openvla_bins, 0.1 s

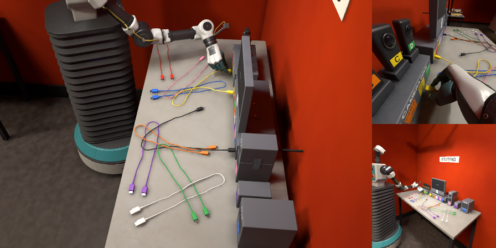R 199 -267 1682, 55 63 55, -14 72 -68, 4, tips 16 33 124, 16 58 126, 7 45 63, -10 43 56, -22 42 51. Base. Camera 1089, 0 -68 -73

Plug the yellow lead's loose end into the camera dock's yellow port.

129 128 127 128 128 128 0 128 128 128 128 128 128 128 128 128 128 128 128 128 128 128 128 128 128
